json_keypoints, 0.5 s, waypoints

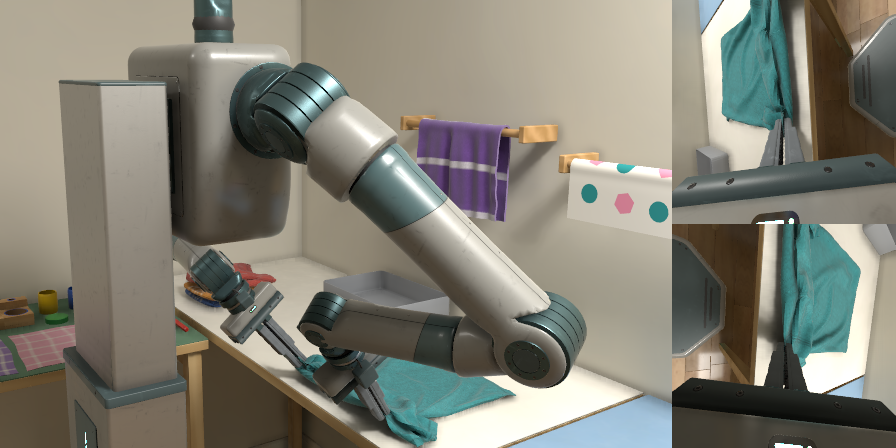R 291 -133 43, 56 20 -80, 83 -7 56, 3. L 288 144 45, 61 -24 -76, -79 -8 -61, 4. Base. Camera -462 -1117 631, 54 81 -20, 83 -55 1
{"right": {"points": [224.1, -156.5, 139.1, 281.9, -132.3, 36.2, 300.8, -133.8, 49.0]}, "left": {"points": [215.1, 173.1, 136.4, 278.2, 143.2, 38.0, 297.3, 145.1, 52.7]}, "base": [0.0, 0.0, 0.000]}

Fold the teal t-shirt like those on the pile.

{"right": {"points": [224.3, -156.7, 190.0, 280.9, -132.4, 86.2, 302.3, -134.1, 100.7]}, "left": {"points": [215.2, 172.9, 187.1, 277.8, 143.0, 88.4, 297.9, 145.0, 103.8]}}
